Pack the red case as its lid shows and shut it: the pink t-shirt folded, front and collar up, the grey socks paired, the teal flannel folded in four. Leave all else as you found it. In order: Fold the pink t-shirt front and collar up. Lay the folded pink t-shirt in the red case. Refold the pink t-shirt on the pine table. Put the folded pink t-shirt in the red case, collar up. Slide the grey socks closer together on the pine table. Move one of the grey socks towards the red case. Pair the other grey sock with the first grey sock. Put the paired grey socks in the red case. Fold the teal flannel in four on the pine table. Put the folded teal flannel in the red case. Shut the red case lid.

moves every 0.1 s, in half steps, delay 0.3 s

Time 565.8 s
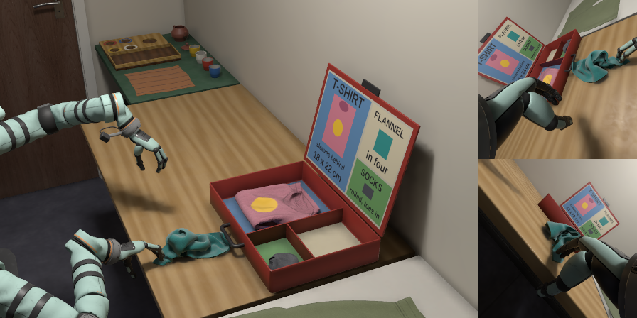C530 R432774578535593514580463548071t512498605i517581606m503581605e412743486 L431733636500600500402500521035t513484605i518437605m504437605e349714678

Ri501499499
Rm501499500
Rt501502500m500497500
R494500498502500494500t501508500i500493500m500491500
R490502497505500489500t500511500i500488501m500487501
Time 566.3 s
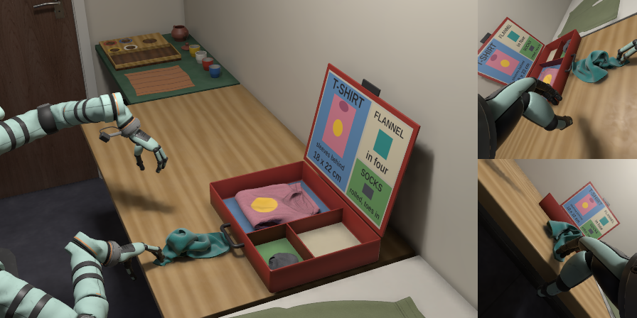C530 R432775578535593514579463548071t512498605i518581605m503581605e412744486 L431733636500600500402500521035t513484605i518437605m504437605e349714678

R488502497505500487500t500511500i500486501m500488501
R488502497505500487500t500511500i500487500m500488500
R488504497505500487500t500503500i500497500m500498499
R489504495505500487500t501515498i499489499m500494499
